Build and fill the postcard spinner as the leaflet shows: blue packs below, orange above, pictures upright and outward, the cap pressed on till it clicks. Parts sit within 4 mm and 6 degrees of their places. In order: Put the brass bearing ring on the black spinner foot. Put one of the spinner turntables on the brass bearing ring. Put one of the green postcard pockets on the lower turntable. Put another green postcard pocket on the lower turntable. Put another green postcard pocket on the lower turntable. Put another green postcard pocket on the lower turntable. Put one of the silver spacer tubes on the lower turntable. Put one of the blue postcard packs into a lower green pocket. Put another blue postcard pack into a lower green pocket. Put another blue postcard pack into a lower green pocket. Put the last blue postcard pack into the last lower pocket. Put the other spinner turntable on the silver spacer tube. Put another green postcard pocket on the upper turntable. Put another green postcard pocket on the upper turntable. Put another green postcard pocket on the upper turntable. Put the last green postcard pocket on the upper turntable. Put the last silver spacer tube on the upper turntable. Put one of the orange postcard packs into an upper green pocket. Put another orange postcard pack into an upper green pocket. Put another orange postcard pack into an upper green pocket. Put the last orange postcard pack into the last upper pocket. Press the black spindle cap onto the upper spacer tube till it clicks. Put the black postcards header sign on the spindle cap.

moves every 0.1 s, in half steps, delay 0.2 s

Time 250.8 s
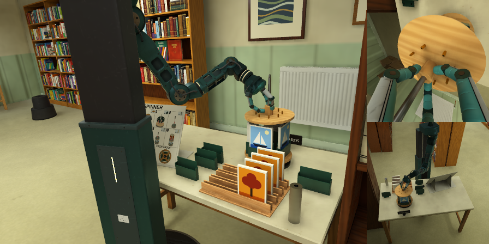C519 R585588534550587500457525587030t500475653i519511651m480511652e488563533

R500504500i489487494m516484489
Ri489487494m515484489
R500508500i489487495m515484490
R500512500i489487495m515484490
R500514500500500500500i490487495m515484490
R500512500t500520490i490487495m515484490
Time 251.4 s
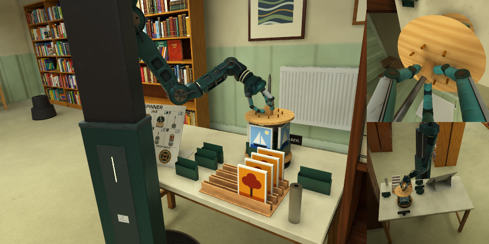C519 R585588534550587500457525587030t500475653i519511650m480511652e488564533

R500512500i490487495m515483490
R500512500i490487495m515483490
Ri491487495m515483489
Ri491487496m515483490
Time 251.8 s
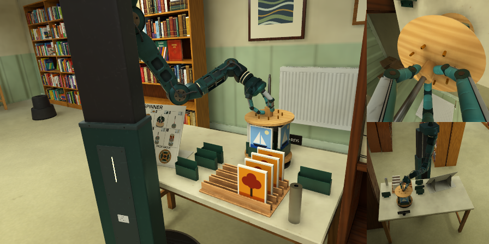C519 R585589534549587500457524587030t500475653i519511650m480511652e488564533

Ri491487496m515483490
Ri491487496m514483490
R502512501t500513495i494493498m510491495
Rt500502499i499498499m502498499
Rt500499500i501500500m499500500
R500510500t500498500m499501500
R500506500t500499500i502501500m499501500
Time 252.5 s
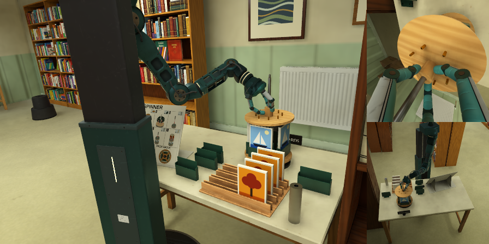C519 R585590534550587500457525587032t500473653i519511650m479512653e488564533

R500500500t500498500i503502500m498501500
R498496499t500495500i507504501m494504500
Rt500495499i507504501
R500496500t500497500i505503502
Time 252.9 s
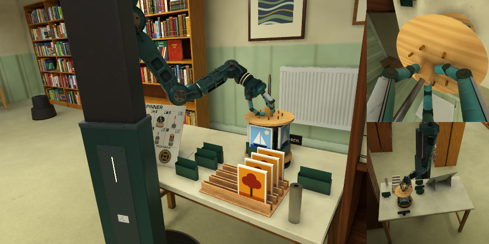C519 R585590534550587500457525587039t500470653i523513651m477513653e488564533

hold
Rt500501500
hold
hold
